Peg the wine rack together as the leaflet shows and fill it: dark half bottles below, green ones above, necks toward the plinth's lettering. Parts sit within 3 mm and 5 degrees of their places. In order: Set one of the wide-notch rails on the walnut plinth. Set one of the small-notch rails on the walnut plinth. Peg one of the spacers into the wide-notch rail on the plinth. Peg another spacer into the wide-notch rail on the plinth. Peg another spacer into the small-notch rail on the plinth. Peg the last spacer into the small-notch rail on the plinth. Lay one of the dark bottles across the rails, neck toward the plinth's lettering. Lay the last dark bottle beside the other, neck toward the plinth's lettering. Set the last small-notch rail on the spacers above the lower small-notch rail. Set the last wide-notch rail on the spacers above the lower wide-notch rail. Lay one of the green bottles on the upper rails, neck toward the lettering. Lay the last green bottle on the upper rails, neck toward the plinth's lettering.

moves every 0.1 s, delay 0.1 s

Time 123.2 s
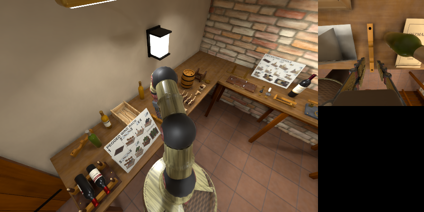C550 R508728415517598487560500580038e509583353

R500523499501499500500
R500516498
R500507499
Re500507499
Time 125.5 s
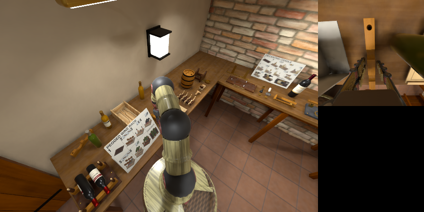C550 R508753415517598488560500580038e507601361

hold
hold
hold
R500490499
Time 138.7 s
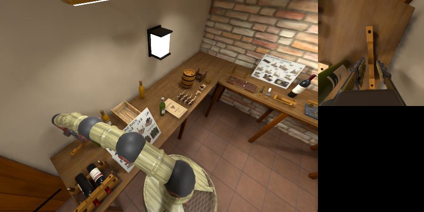C550 R342739363500600501405500530037e429626320

hold
R502504499
R502511500
R502519500499499500500
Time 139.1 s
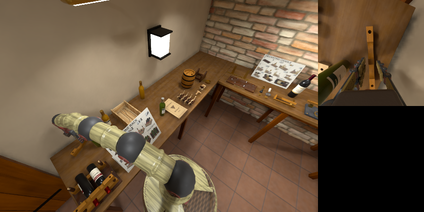C550 R341740363500600501405500530037e428626320

R502522500
R503522499
R503519499501500501464
R502512499
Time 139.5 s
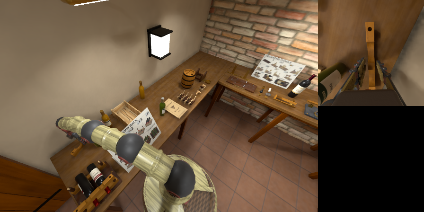C550 R342750363500600500404500530037e428634321

R502507499
R502502500
hold
hold
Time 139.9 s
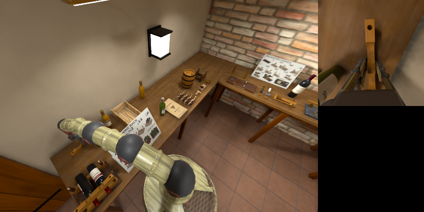C550 R342754363499600501404499530026e427637321

hold
hold
hold
R502490499
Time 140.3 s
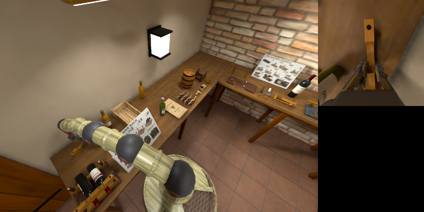C550 R342754363499600501404499530022e428637321

R502482498
R501472494
R502467487
R500461477500502500500
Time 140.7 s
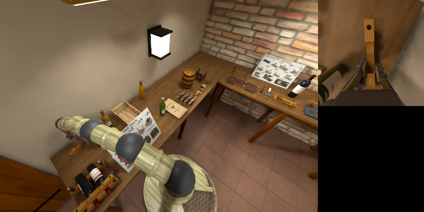C550 R342747361499600501404499530022e428631320

R500459467499503499500
R500458458499505499500
R502457453500507499500
R506458450500508500500
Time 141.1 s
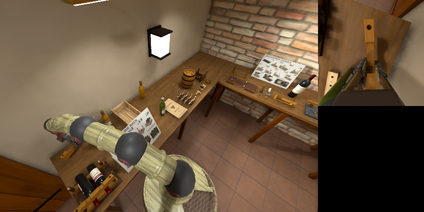C550 R341731347499600500406499535022e429615313

R511459449499508499500
R520462451499508499500
R527465453499508499500
R538472456499508499500
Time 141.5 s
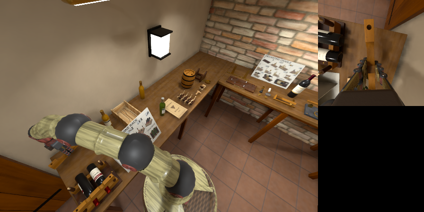C550 R347715327499600501411499545022e434595302

R545476460499508499500
R551483462500508499500
R553488464500508499500
R554494466499508499500
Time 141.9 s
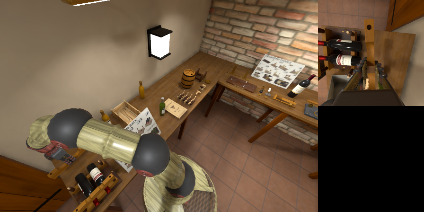C550 R364707311499600501417499555022e446577293

R552497469499507499500
R547503473499506498500
R539509477500504498500
R528516484500503499500
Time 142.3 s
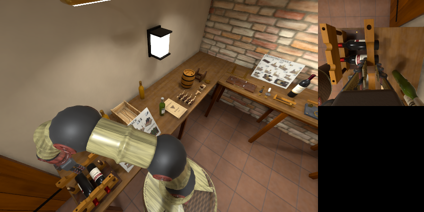C550 R383708299500600501422499563022e457566287

R519519490
R510517496
R504513498
R501505500
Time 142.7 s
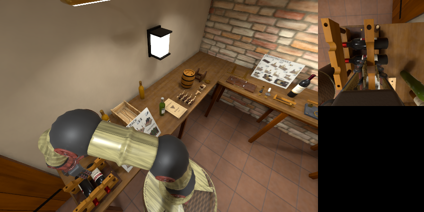C550 R390716295501600501424500565022e458567285

R502500500
hold
hold
R501498500
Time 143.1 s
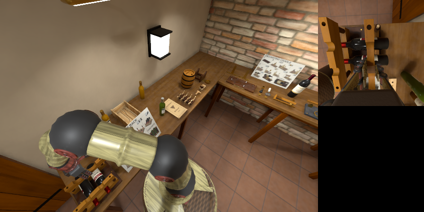C550 R390717295500600501424500565022e457568285

R499499500
R497499501
R496498501
R496497501
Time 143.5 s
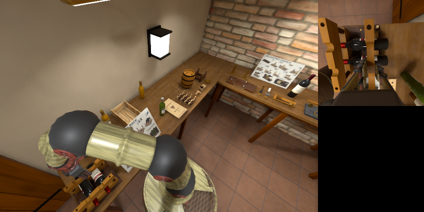C550 R389717295501600501424500565022e457568285

R496497500
R496498500
R496498501
R496498501
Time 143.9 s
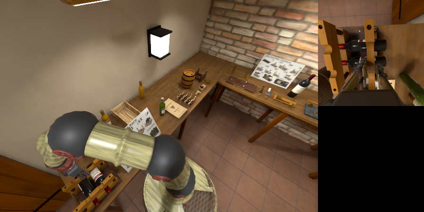C550 R386717295500600501424500565022e456569285

R496499501
R496499500
R496499501
R496498501
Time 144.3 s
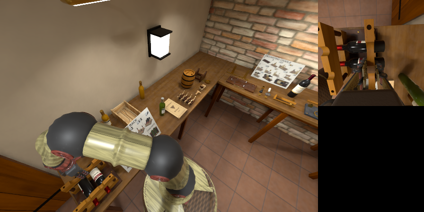C550 R384718296500600501424500565022e454570285

R497499501
R497499500
R497500500
R497501500
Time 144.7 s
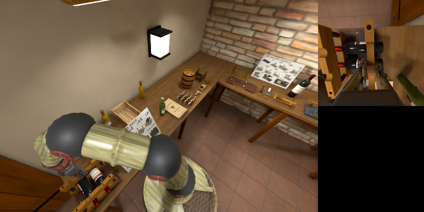C550 R382718296501600501424500565022e453571285

R499502501
R501503501
R502504500
R502504500
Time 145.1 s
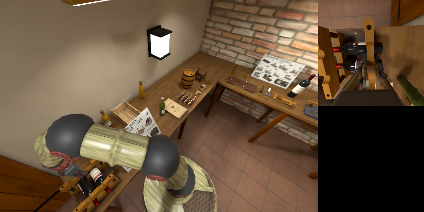C550 R381720296500600501424500565022e452573285

R502504500
R502504500
R502504500
R501503500
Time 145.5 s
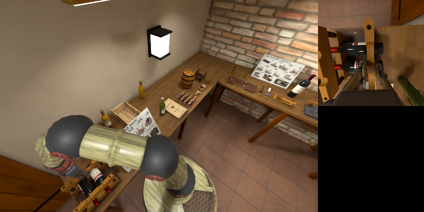C550 R381723296500600501424500565022e450574285

R501503500
R502503500
R502502500
hold
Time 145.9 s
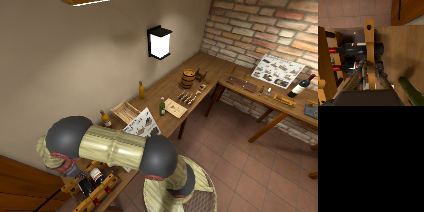C550 R381724296500600500424500564022e449576286

hold
hold
R502499500500500500515
R502498500
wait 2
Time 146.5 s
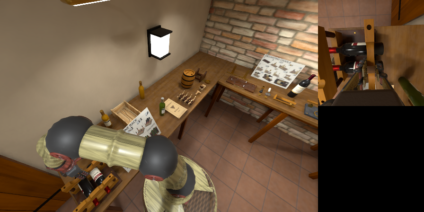C550 R381724296500600500423500564022e449576286

hold
hold
hold
hold
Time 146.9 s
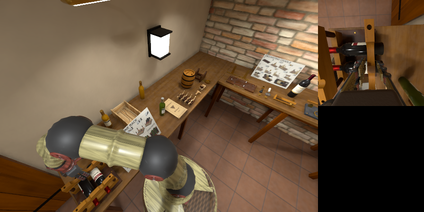C550 R381724296500600501423500564037e450576286

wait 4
R501491500
R501482501
R501470501
R504463503499500499500
R510456510499501499500
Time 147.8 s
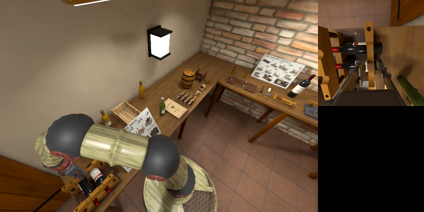C550 R382718296500600501423500564037e453572285

R518453519499502499500
R528456530498504498503
R535461538496506497523
R540469544494508497500
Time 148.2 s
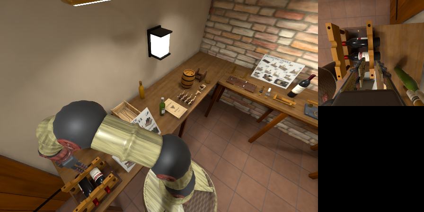C550 R388701304501600499425502566037e463561288

R543475545493509497540
R546480546493510497540
R546483546493510497540
R547485547492509499534
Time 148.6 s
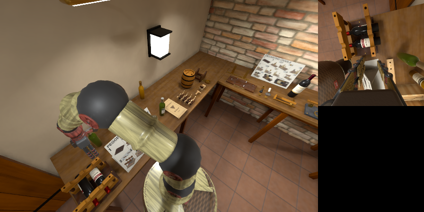C550 R404690321503599489434511574046e475554296

R548487546491509500500
R548487546492509502500
R548488546492509503500
R549489545492509504500
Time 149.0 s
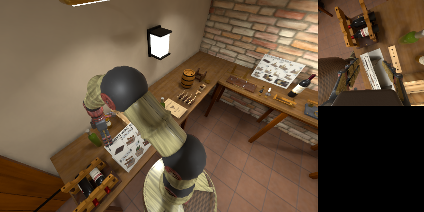C550 R422685340500597477444520581080e486551305

R549490545493508505500
R550490544494508506500
R550491544494508507500
R550492543495508507500
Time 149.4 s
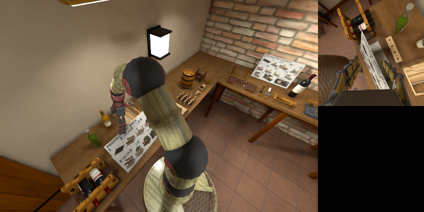C550 R441681358489594467452525584080e496550314

R550494543496507508500
R550495542497507509500
R551497542497507509500
R551498542498507509500
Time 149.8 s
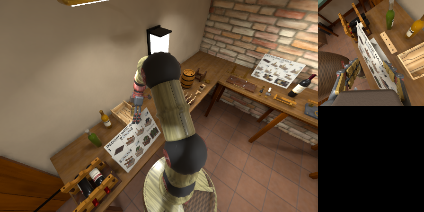C550 R462678376474589462458525587080e507552324

R550500542499507510500
R549502541501506510500
R549505540501506510500
R549507541502506510500
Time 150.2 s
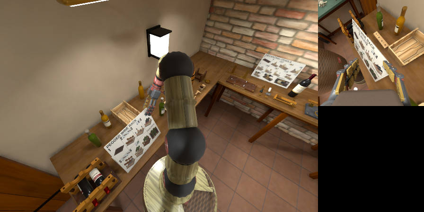C550 R482678394458583463463522590080e518558336

R549509541503507510500
R548511541504507510500
R547514541505507510500
R545517542505506510500
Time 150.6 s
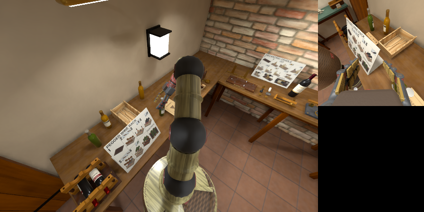C550 R502682411442576470469514594080e532568347

R544520542506506509500
R543524541505505507500
R541527540505504505500
R535532539504503504500
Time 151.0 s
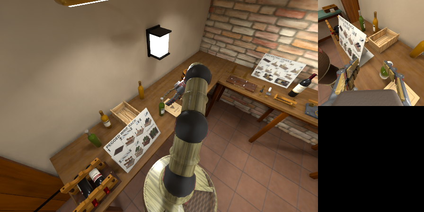C550 R520691429431569479475504597080e545585359

R528536537503503502500
R514540529502502501500
R500540519
R488534508
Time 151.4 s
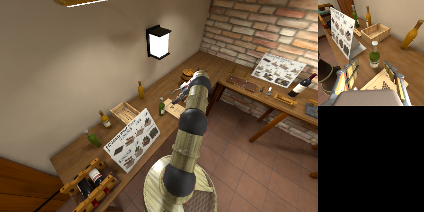C550 R532705444427567483477500597080e553606369

R482526501
R482517497
R487511496
R494504498
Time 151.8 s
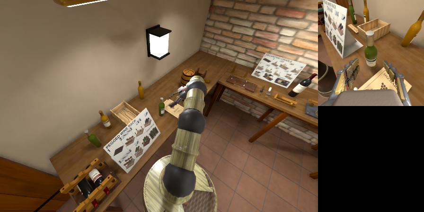C550 R527718446427567484478500598080e552615372

hold
hold
hold
hold
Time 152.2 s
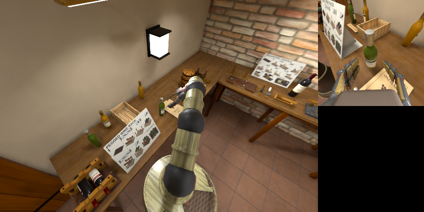C550 R526719446427567484478499598080e551615372

hold
R499498497
R498497496
hold
hold
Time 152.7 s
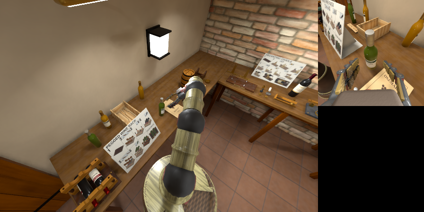C550 R525719446428567484478499598080e551615372

hold
hold
R495503497
R489509496
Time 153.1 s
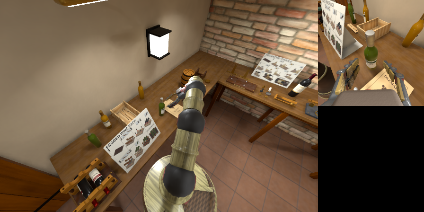C550 R525719446428567484478499598080e551614372

R481516494
R477519494
R475521493
R476520493
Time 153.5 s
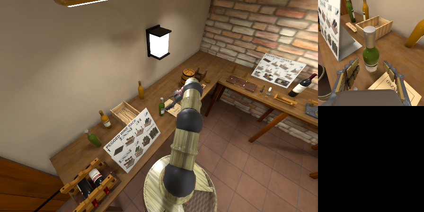C550 R517727444428567484478499598080e547617373

R479517494
R484513495500500500460
R489508496500500500460
R493505497500500500460
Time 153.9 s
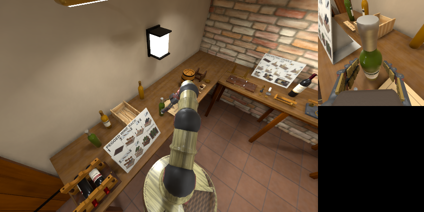C550 R509734442427567484478500598080e543620374

R497501498
hold
R500498498500500500460
R500498498500500500460
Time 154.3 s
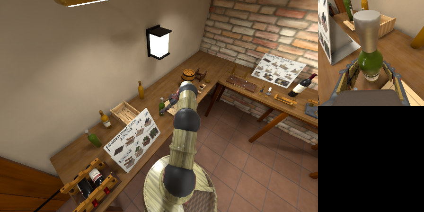C550 R508735442428567484478500598068e542621374

R500498498500500500460
R500498498500500500460
R500498498501500500490
R500498498501500500490
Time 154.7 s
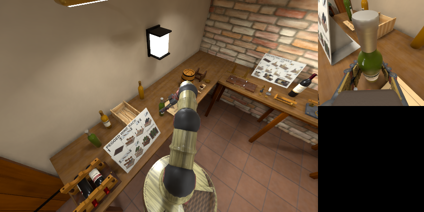C550 R508735442428567484478500598058e542621374

R500498498500500500490
hold
hold
R500491498
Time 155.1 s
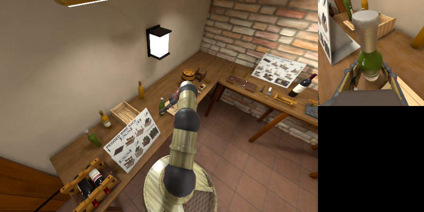C550 R508735442428567484478500598057e542621374

R500482497
R500469498500500499500
R499459497499499498500
R497448493497496496500
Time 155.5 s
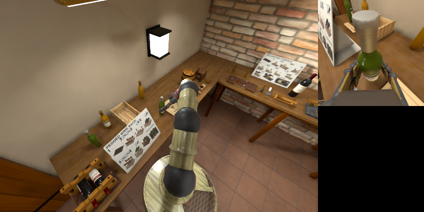C550 R508728441428568484478501598057e542616372

R494443488495493493500
R489440482493490488500
R485442475491487484500
R482447471491485481500
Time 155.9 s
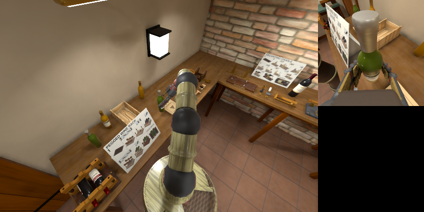C550 R504707435440574471469512594057e536599368

R480453468491484479500
R478459465493483478500
R476462464496483477500
R474466462499482477500
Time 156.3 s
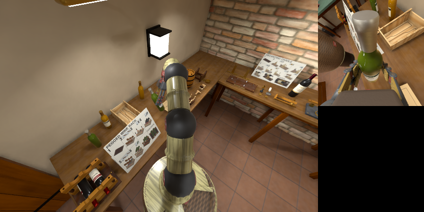C550 R496690422473584453456533584057e521584362

R473470460501482478500
R471473459503482479500
R470475460505482479500
R468478461507481480500
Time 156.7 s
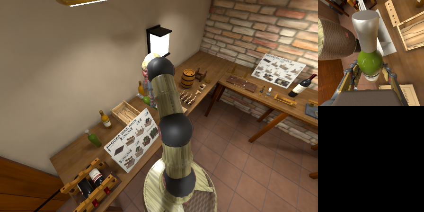C550 R486679407512588454449545573057e504571350

R466481461509480482500
R464483462511479484500
R463485463513479486500
R462488463514479488500
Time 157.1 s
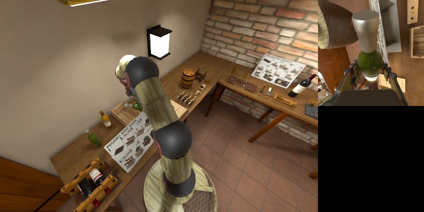C550 R472673391545586475441549564057e490561333

R462491463514479491500
R462494463514478493500
R462496462514478496500
R463499461514477498500
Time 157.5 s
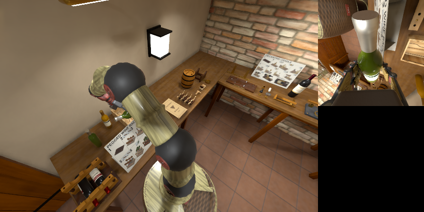C550 R457671377558581510428545553057e482555315

R464500461513476500500
R466501460512476502500
R467501459511476504500
R468503458510475505500
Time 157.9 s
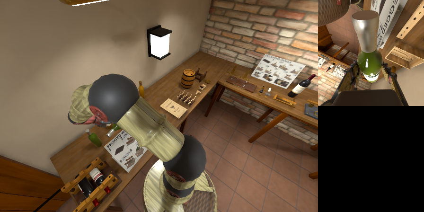C550 R441672361548575545413536533057e480552298

R468503457509475506500
R469503456507475507500
R470504456505474508500
R471505456502474509500
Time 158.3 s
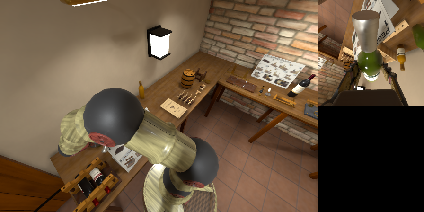C550 R427675343520571568403525503057e484550284

R472506455501474509500
R472508455499473508500
R472510455498473507500
R472513455496473507500
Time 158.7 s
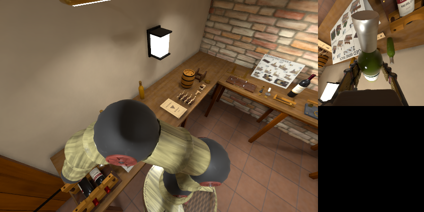C550 R415679325485570570407514465057e491549276

R472516454495474506500
R473522454494476504500
R475527456494479503500
R480532464495485502500
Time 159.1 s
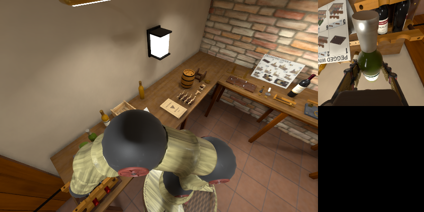C550 R403688305457572554425505434057e494552273

R486534474496490502500
R492532485498494501500
R497527493
R500519498499499501500
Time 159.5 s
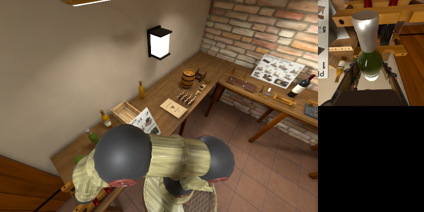C550 R397703295449574545435501424057e488562271

R501512501
R502504502
R502499502
Re503507500
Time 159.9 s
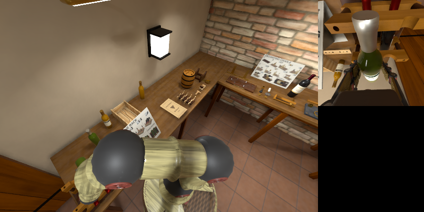C550 R397709295449574543435500424057e485567271

Re503507500
hold
R502496500501500500500
hold
